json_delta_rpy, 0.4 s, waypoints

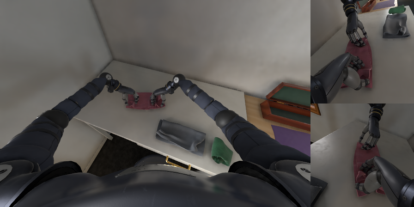R 511 -16 831, -35 9 -93, 35 94 -4, 48, tips 15 16 125, 22 78 128, 4 78 126, -14 75 123, -29 80 111. L 519 165 831, -35 -8 -93, -32 95 4, 44, tips 15 -17 125, 21 -76 127, 4 -76 126, -13 -76 123, -30 -77 111. Base. Head 0 57. Camera 120 0 1437, 55 0 -84, 0 -100 0

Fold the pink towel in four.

{"right": {"position": {"x": -3.5, "y": -2.9, "z": 2.8}, "rotation": {"roll": 0.0, "pitch": 0.1, "yaw": 0.0}, "grip": 0.69, "thumb": {"thumb_x": 0.1, "thumb_y": -8.4, "thumb_z": -0.9}, "index": {"index_x": -1.0, "index_y": 7.8, "index_z": -2.6}, "middle": {"middle_x": 0.0, "middle_y": 14.5, "middle_z": -3.4}, "ring": {"ring_x": 3.3, "ring_y": 19.3, "ring_z": -3.2}, "little": {"little_x": 1.4, "little_y": 7.8, "little_z": -1.2}}, "left": {"position": {"x": -3.5, "y": 2.0, "z": 2.5}, "grip": 0.61, "thumb": {"thumb_x": -0.3, "thumb_y": 7.5, "thumb_z": -0.6}, "index": {"index_x": -0.5, "index_y": -6.6, "index_z": -0.9}, "middle": {"middle_x": 0.0, "middle_y": -7.2, "middle_z": -0.7}, "ring": {"ring_x": 1.0, "ring_y": -10.1, "ring_z": -2.7}, "little": {"little_x": 2.0, "little_y": -8.0, "little_z": -2.0}}, "base": {"forward": 0.1, "left": 0.0, "turn_left": 0.0}}
